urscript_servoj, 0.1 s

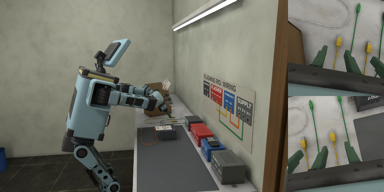R joints 92 1 -84 63 -140 82 84, 636 -4 66, 49 -17 -86, -33 -94 -1, 44. L joints 93 23 -84 70 -121 56 32, 682 117 62, 49 -18 -85, -35 -94 0, 45. Torso joints 456. Base. Camera -158 -1515 647, 34 91 -23, 93 -36 -6
servoj([1.6005, 0.0099, -1.4588, 1.0936, -2.4508, 1.4345, 1.4646]) # right
rq_move(153) # right
servoj([1.6163, 0.4043, -1.4577, 1.2176, -2.1138, 0.9786, 0.5585]) # left
rq_move(151) # left
set_torso([0.456])
set_base([0.000, 0.000, 0.0000])

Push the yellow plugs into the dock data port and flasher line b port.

servoj([1.5942, 0.0008, -1.4597, 1.0570, -2.4561, 1.4066, 1.4570]) # right
servoj([1.6089, 0.3794, -1.4584, 1.1720, -2.1119, 0.9621, 0.5416]) # left
